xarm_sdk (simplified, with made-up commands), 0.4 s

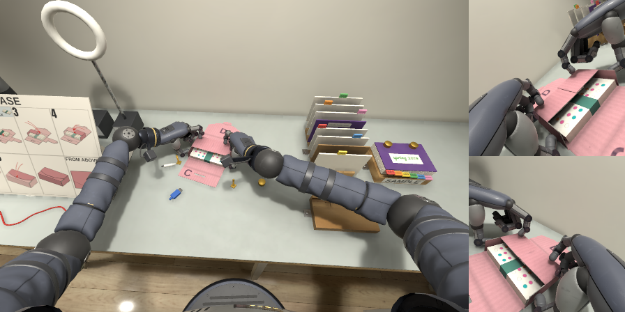R 559 12 834, 22 41 -89, 94 14 30, 37, tips 15 11 112, 15 83 113, 6 44 74, -10 40 66, -21 39 60. L 607 120 818, 10 -49 -87, -58 68 -45, 31, tips 14 -15 108, 16 -80 109, 6 -43 74, -10 -40 66, -21 -39 59. Base. Camera 123 -2 1410, 59 -2 -81, -3 -100 0
right.set_servo_cartesian([559.4, 12.0, 833.8, 161.2, -20.6, 105.4])
right.set_gripper_position(326)
right.move_thumb(15.0, 11.2, 112.3)
right.move_index(15.5, 82.5, 113.3)
right.move_middle(6.1, 43.6, 74.3)
right.move_ring(-9.7, 40.3, 66.1)
right.move_little(-21.1, 39.3, 59.5)
left.set_servo_cartesian([606.7, 119.5, 818.5, -152.8, -12.4, -145.5])
left.set_gripper_position(278)
left.move_thumb(14.5, -15.1, 107.9)
left.move_index(15.9, -79.5, 108.6)
left.move_middle(6.0, -43.5, 74.3)
left.move_ring(-9.8, -39.9, 66.1)
left.move_little(-21.4, -38.8, 59.1)
base.move(0.0, 0.0, 0.0)

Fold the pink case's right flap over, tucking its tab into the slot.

right.set_servo_cartesian([557.6, 7.6, 833.5, 161.0, -20.7, 105.2])
right.set_gripper_position(316)
right.move_thumb(18.0, 12.4, 112.1)
right.move_index(14.8, 82.2, 113.6)
right.move_middle(6.1, 43.6, 74.4)
right.move_little(-20.6, 39.4, 59.6)
left.set_servo_cartesian([605.6, 117.6, 816.8, -152.7, -12.5, -145.4])
left.set_gripper_position(293)
left.move_thumb(18.4, -14.2, 108.8)
left.move_index(15.9, -79.6, 108.7)
left.move_middle(6.0, -43.5, 74.4)
left.move_ring(-9.9, -40.0, 66.1)
left.move_little(-21.2, -38.8, 59.2)
